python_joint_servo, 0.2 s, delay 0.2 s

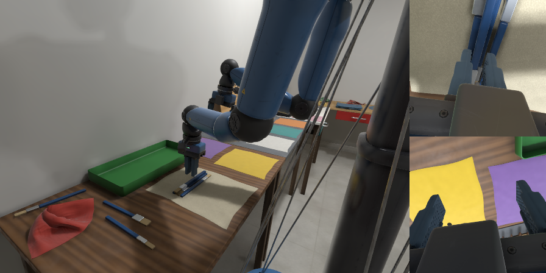R joints -3 -1 119 0 -110 -87, 440 -196 223, 14 1 -99, 99 0 14, 94. L joints -30 9 77 0 -87 -58, 435 15 57, 0 1 -100, -100 -5 0, 18. Torso joints 806. Base. Camera -2 626 456, 50 -80 -32, -84 -54 4
right.servo_j([-0.056, -0.014, 2.076, -0.002, -1.920, -1.520])
right.gripper.move(0.094)
left.servo_j([-0.516, 0.160, 1.347, -0.005, -1.511, -1.008])
left.gripper.move(0.018)
torso.move(0.806)
base.move(0.000, 0.000, 0.000)

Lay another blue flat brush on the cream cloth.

left.servo_j([-0.438, 0.130, 1.414, 0.000, -1.546, -0.866])
left.gripper.move(0.024)
